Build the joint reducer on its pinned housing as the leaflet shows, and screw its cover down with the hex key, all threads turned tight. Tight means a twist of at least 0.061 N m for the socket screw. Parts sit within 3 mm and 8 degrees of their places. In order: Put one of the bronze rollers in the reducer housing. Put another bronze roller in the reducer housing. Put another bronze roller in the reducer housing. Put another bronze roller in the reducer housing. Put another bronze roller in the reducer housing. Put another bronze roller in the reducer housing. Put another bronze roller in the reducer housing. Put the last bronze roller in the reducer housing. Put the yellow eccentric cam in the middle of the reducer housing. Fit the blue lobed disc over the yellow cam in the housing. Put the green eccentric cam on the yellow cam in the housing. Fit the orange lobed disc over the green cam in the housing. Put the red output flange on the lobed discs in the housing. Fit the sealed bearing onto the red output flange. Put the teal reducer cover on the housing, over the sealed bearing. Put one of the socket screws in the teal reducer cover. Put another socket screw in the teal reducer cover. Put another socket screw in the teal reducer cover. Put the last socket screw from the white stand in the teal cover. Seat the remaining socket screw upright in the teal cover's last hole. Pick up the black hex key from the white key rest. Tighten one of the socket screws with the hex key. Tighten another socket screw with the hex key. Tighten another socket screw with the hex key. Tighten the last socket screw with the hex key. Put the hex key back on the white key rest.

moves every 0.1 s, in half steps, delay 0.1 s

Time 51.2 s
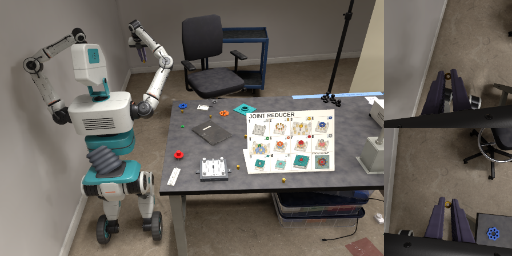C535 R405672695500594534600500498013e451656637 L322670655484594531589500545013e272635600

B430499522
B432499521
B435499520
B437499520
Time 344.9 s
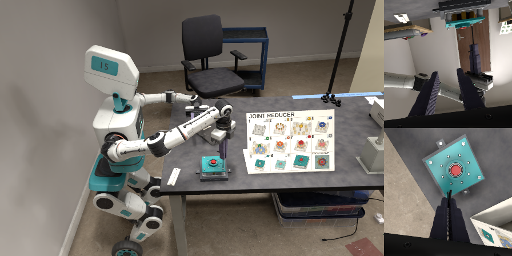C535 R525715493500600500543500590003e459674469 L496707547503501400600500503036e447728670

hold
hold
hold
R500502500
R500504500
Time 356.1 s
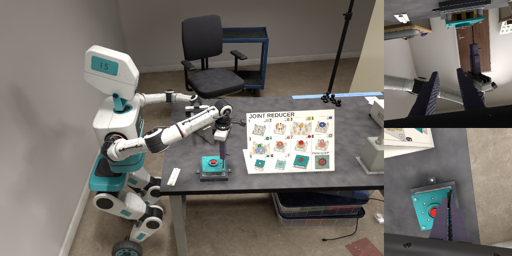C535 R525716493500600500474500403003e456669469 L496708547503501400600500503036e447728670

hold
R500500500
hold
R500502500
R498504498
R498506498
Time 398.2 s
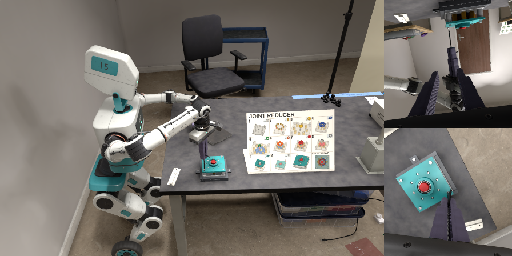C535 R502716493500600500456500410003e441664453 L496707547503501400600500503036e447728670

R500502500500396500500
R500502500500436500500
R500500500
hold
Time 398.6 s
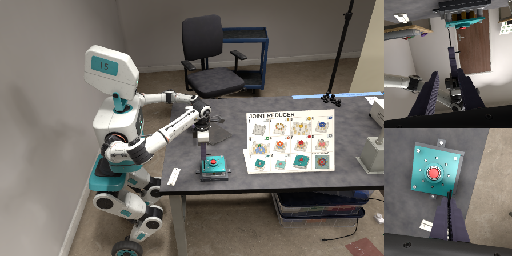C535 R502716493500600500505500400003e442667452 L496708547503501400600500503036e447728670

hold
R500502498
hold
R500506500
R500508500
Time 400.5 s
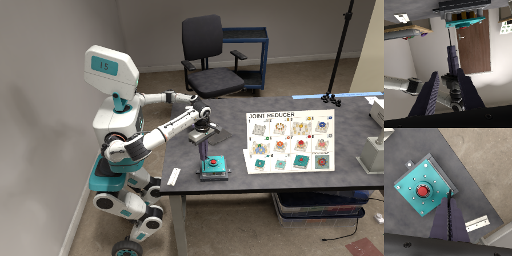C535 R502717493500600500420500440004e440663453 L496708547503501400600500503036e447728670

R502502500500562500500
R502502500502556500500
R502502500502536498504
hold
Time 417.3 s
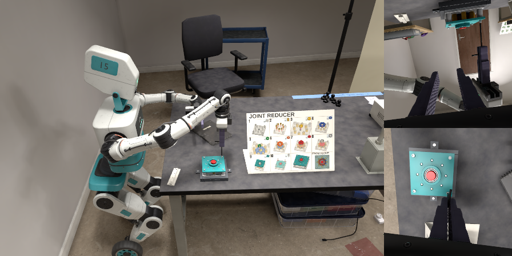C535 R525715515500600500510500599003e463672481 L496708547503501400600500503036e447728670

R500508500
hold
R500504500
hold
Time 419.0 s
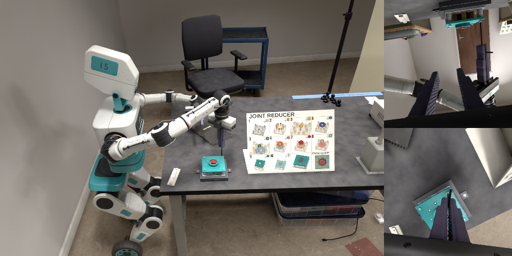C535 R525716515500600499562500421003e461669481 L496708547503501400600500503036e447728670

R500502502502616500500
R502502502502616500500e496488504
R502502502500616500500
R500502502500616500500
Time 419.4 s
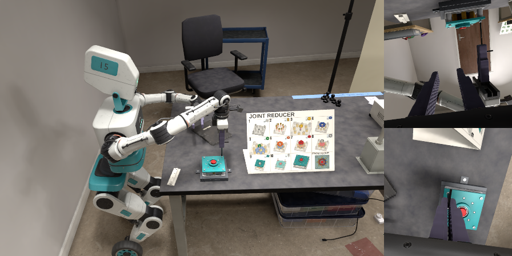C535 R525716515500600500477500403003e460667482 L496707547503501400600500503036e447728670

R500502500500616500500e494490502
R502502500502614500500
R502502500500616500500
R500502500500616500500e494488506
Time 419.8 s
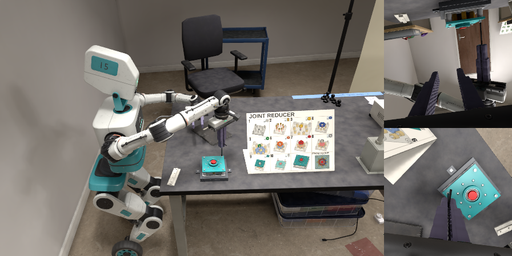C535 R525716516500600500410500456003e459665483 L496708547503501400600500503036e447728670

R500502500500616500500
R500502500500616500500
R502502500500616500500e495488508
R500500500500606500500
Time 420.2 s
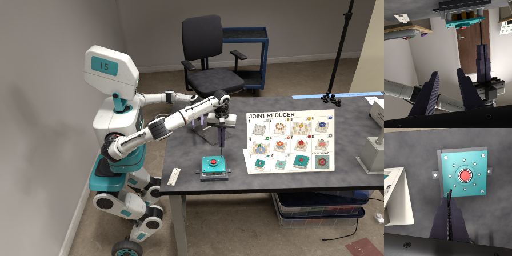C535 R525716516500600500409500543003e458662484 L496708547503501400600500503036e447728670

R500492500500560500500
R500482500500502500500
R500480500500446500500
R498492500500404500500e504504500
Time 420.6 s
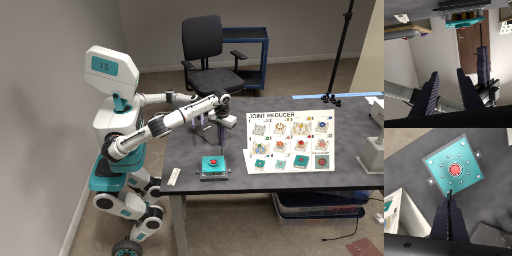C535 R525714516500600500413500549003e458662485 L496707547503501400600500503036e447728670

R500500498500388500500e504504496
R500500500500386500500
R498502500500386500500
R500502500500386500500e504508496
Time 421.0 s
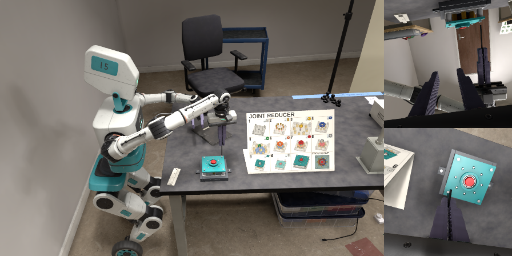C535 R525714516500600500406500465003e459664484 L496708547503501400600500503036e447728670

R500502500500386500500
R500500500500384500500
R500502498500384500500e504508496
R500502498500386500500
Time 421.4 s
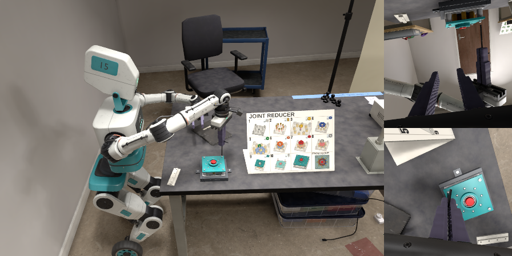C535 R525714515500600500468500405003e460666483 L496708547503501400600500503036e447728670

R500500500500386498500
R500502500500386498500e502508494
R500502498498386500500
R500502500498386500500
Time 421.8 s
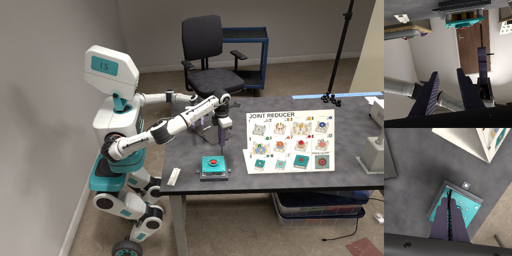C535 R525714515500600500552500415003e461668482 L496708547503501400600500503036e447728670

R500502500500384500500e502506498
R500500498500384500500
R500500500500386500500
R502502500500386500500e502506498
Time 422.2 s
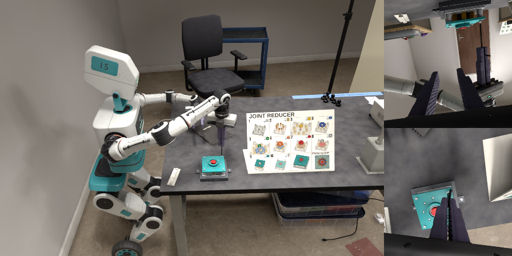C535 R525715515500600500599500486003e462670482 L496708547503501400600500503036e447728670

R502502500500386498500
R502500500500386498500
R500502502500384500500e502506500
R500502502500384500500
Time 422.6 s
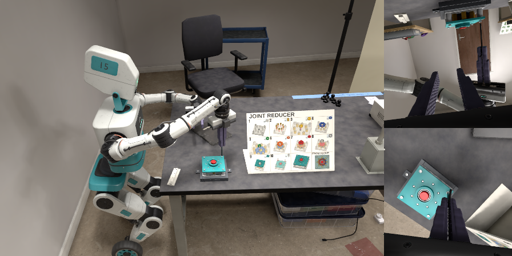C535 R525715515500600500573500568003e462671481 L496708547503501400600500503036e447728670

R500500502500386500500
R500502500500394500500e502504500
R500502500500434500500
R500500500500478500500
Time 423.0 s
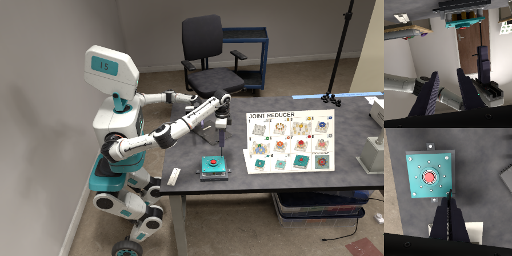C535 R525715515500600500510500599003e463672481 L496708547503501400600500503036e447728670

hold
hold
R502502500
hold
R500506500
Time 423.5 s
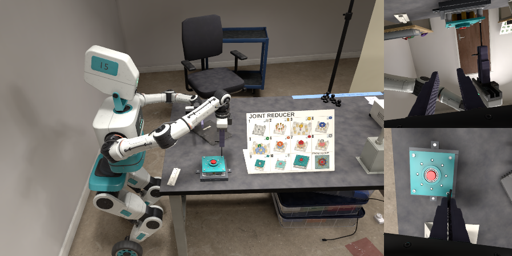C535 R525716515500600500509500600003e463673482 L496708547503501400600500503036e447728670

R500508500
hold
R500502500
hold
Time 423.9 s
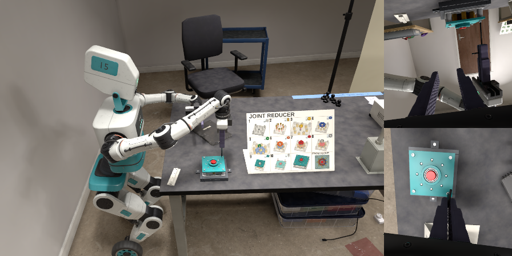C535 R525716515500600500509500600003e463673481 L496708547503501400600500503036e447728670

hold
R500502500500548500500
R500502500500598500500
R500502500500616500500e496494498
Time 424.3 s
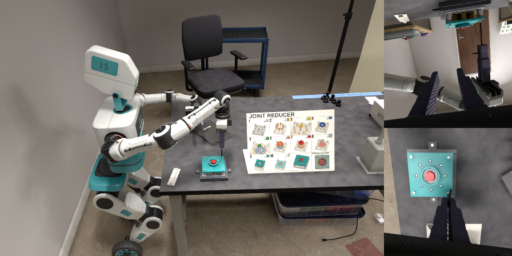C535 R525716515500600500534500594003e463673481 L496708547503501400600500503036e447728670

R500500500500616500500
R498502500500616500500e494490498
R498502500500616500500
R500502500502616500500
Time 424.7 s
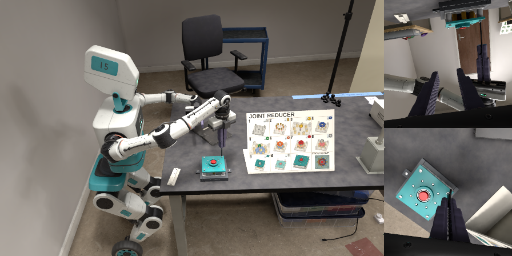C535 R525716515500600500595500532003e462671481 L496708547503501400600500503036e447728670

R500502500502616500500e498492498
R500502502500616500500
R500502502500616500500e496490504
R500502502502616500500
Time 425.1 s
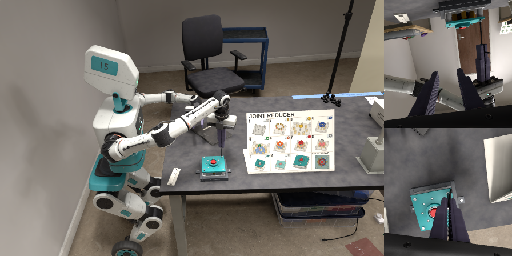C535 R525716515500600499584499446003e461669481 L496708547503501400600500503036e447728670

R500502502502616500500
R500502502500616500500e496490504
R502500502500616500500
R502502500502616500500e496490502
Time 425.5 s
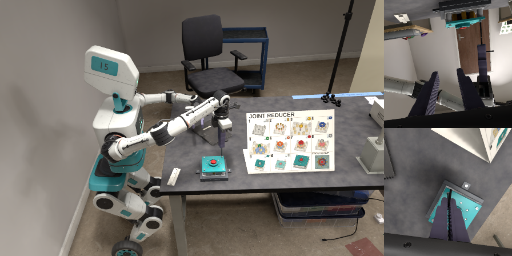C535 R525717515500600499511499401003e460667482 L496708547503501400600500503036e447728670

R502502500502616500500
R502502500500616500500
R502502500500616500500e494486504
R500502500500616500500
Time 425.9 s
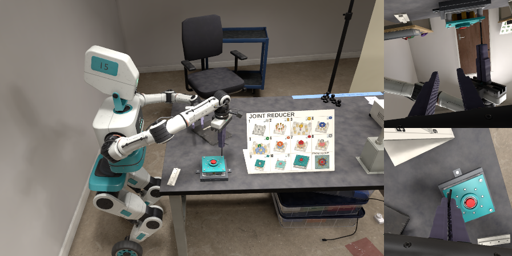C535 R525717516500600500430500429003e459665483 L496708547503501400600500503036e447728670

R500502500500616500500
R500502500500616500500e494488506
R500502500500616500500
R500502500500616500500
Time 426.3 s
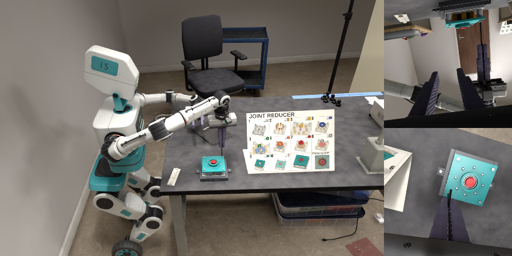C535 R525717515500600500401500511003e458663484 L496708547503501400600500503036e447728670

R502500500500606502500e497490510
R500490500500560502500
R500482500500504500500
R498482500500446498500
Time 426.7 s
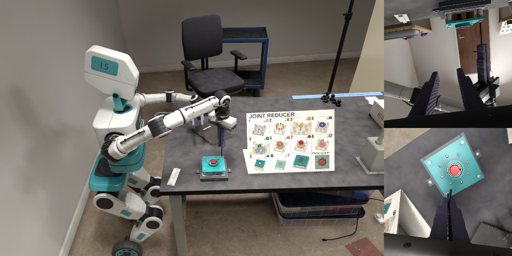C535 R525716515500600500423500564003e458661485 L496708547503501400600500503036e447728670

R500492500498404500500
R500500500498388500500e506508500
R500502500500386500500
R498500500500386500500
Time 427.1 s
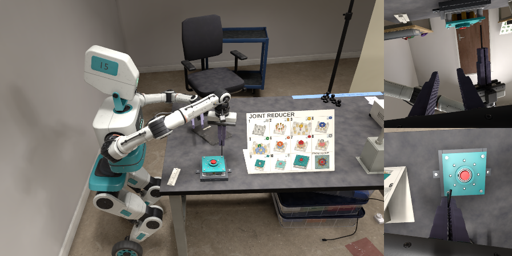C535 R525714516500600500400500498003e459663484 L496708547503501400600500503036e447728670

R500502500500386500500e504508494
R500502500500386500500
R500500498500384500500
R500502498500384500500e504508498
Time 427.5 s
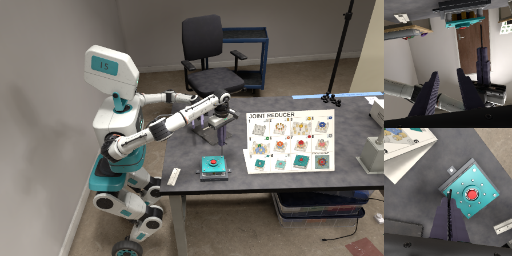C535 R525714516500600500438500422003e460666483 L496708547503501400600500503036e447728670

R500502500500386500500
R500500500500386500500
R500502498500386500500e504506498
R500502498500386500500
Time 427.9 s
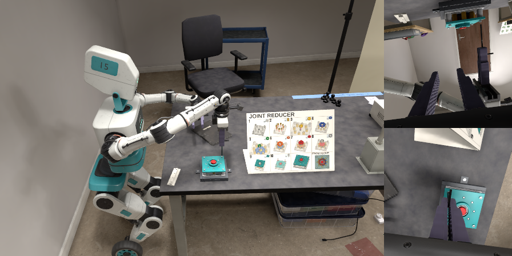C535 R525714515500600500521500402003e460667482 L496708547503501400600500503036e447728670

R500500500500384498500
R502502500500384498500
R500502500500386498500e504504498
R500502500498386500500
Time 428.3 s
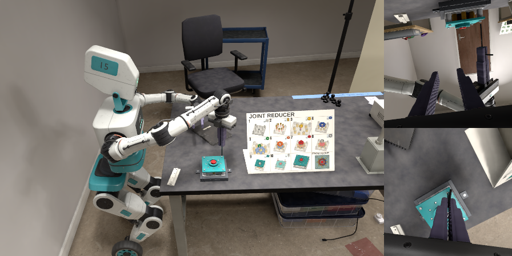C535 R525715515500600501589500455003e461669481 L496708547503501400600500503036e447728670

R500500500498386500500
R500502500500386500500e502504498
R502502500500386498500
R502500500500384498500
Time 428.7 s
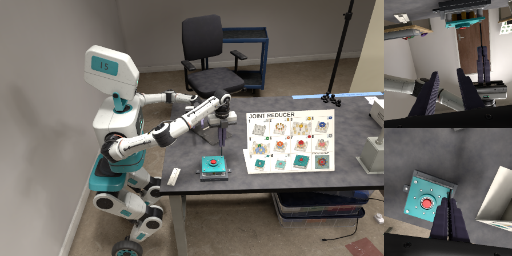C535 R525715515500600500592500540003e462671481 L496708547503501400600500503036e447728670

R500502502500384500500e502506500
R500502500500386500500
R500500500500394500500
R500500500500434500500
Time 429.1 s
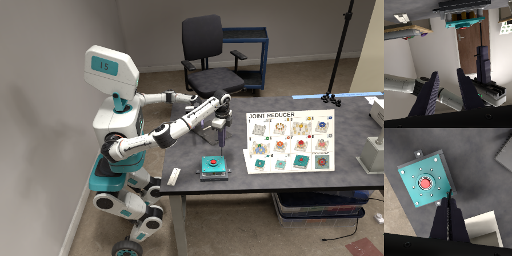C535 R525715515500600500528500596003e463673481 L496708547503501400600500503036e447728670

R500500502500478500500
hold
hold
R502502500
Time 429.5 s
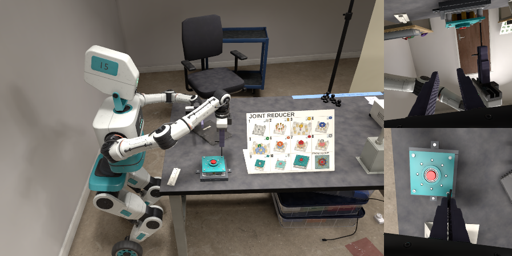C535 R525715515500600500509500600003e463673481 L496708547503501400600500503036e447728670

R502504500
R500508500
R500508500
R500506500
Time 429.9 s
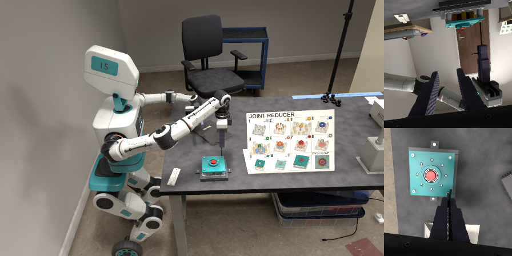C535 R525717515500600500510500600003e463674481 L496708547503501400600500503036e447728670

hold
hold
R500502500500548500500e496492500
R500502500500598500500
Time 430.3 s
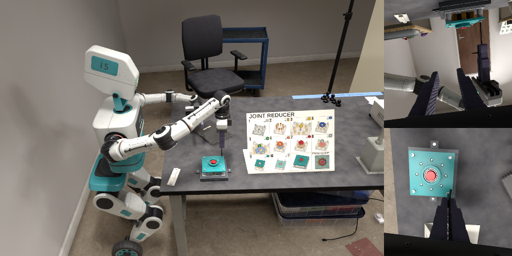C535 R525717515500600500524500597003e463673480 L496708547503501400600500503036e447728670

R500502500500614500500
R500502500500616502500e494494500
R500502500502616500500
R498502500500616500500
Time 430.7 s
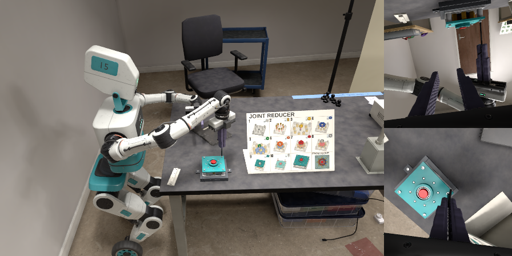C535 R525717515500600500591500542003e462672480 L496707547503501400600500503036e447728670

R500502500500616500500e496490502
R500502500500616502500
R500502502500616500500
R500502502500616500500e496490502
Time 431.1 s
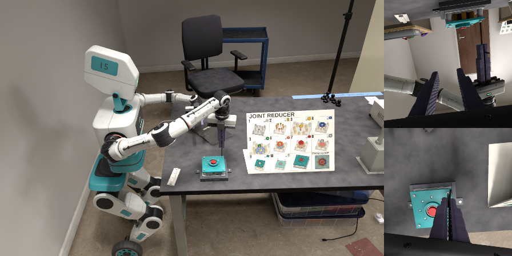C535 R525717515500600499590500456003e462670481 L496708547503501400600500503036e447728670

R500502502502616500500
R500502502502616500500
R500502502500614500500e494490502
R500502502500614500500
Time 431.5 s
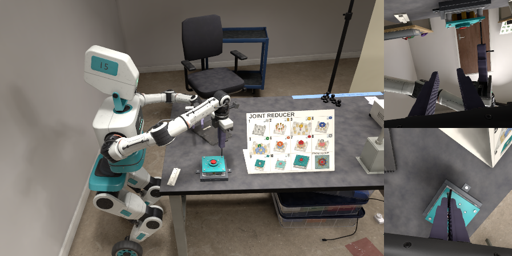C535 R525717515500600500523500403003e460668481 L496708547503501400600500503036e447728670

R500502502500616500500
R502502500502616500500e494490502
R502502500502616500500
R502502500500616500500
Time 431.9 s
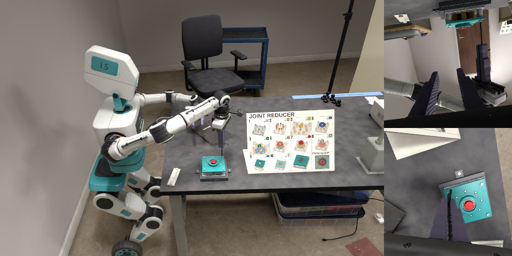C535 R525717515500600500438500421003e459666482 L496708547503501400600500503036e447728670

R500502502500616500500e494488504
R500502500500616500500
R500502500500616500500
R502502500500616500500e495486508
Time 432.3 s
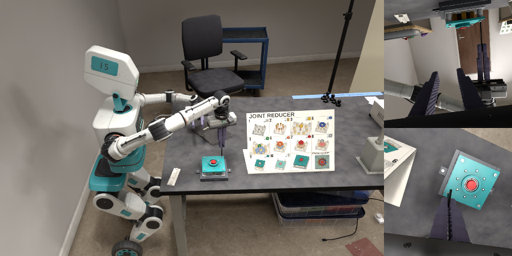C535 R525717516500600500400500499003e459664483 L496708547503501400600500503036e447728670

R502502500500614500500
R500500500500606500500
R500490500500560500500
R500482500500504500500
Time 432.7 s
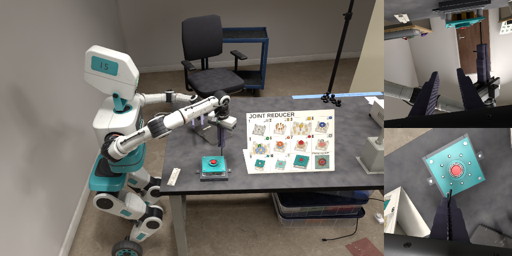C535 R525716515500600500423500564003e458662485 L496708547503501400600500503036e447728670

R500482500500446500500e500498506
R498492500500404500500e502502500
R500498500500388500500e504508496
R500502500500386500500
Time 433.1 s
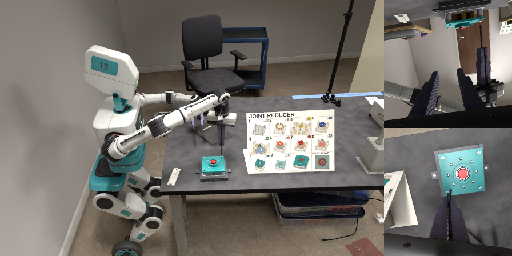C535 R525714516500600500400500508003e458662485 L496708547503501400600500503036e447728670

R500502500500386500500
R500502498500386500500e504508496
R500502498500386500500
R498500500500384500500
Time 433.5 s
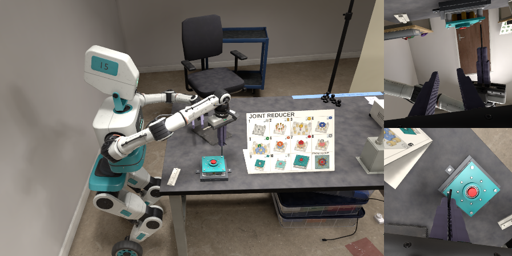C535 R525714515500600500430500428003e459665483 L496708547503501400600500503036e447728670

R498502500500384500500e504508496
R500502500500386498500
R500500500500386498500
R500502498498386500500e504508500
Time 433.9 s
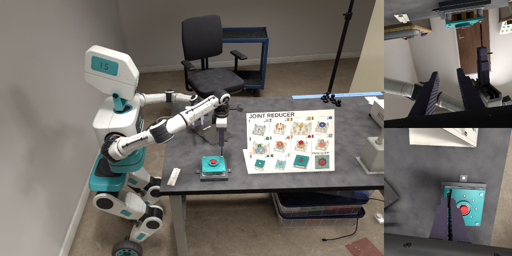C535 R525714516500600501512501401003e460667482 L496708547503501400600500503036e447728670

R502502498498386500500
R500502500500384500500
R500502500500384500500e502506496
R502500500500386498500
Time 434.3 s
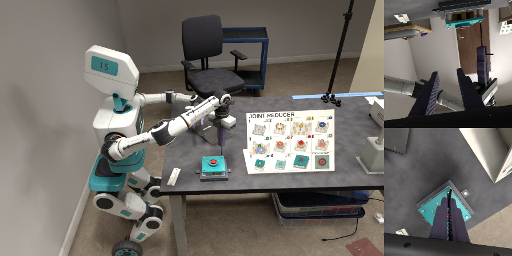C535 R525715515500600500584500446003e461669482 L496708547503501400600500503036e447728670

R500500500500386498500
R500502498500386500500e502506500
R502502500500386500500
R502500502500384500500
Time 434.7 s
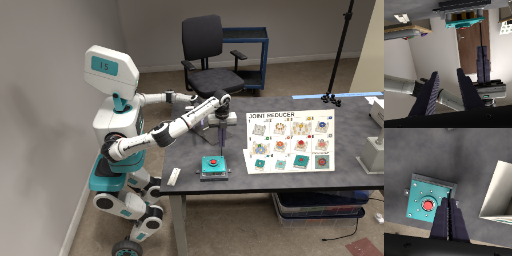C535 R525715515500600500595500530003e462671481 L496708547503501400600500503036e447728670

R500502500500384498500e504506496
R500502500500386498500
R500500500500386500500
R500502502500394500500e504504502
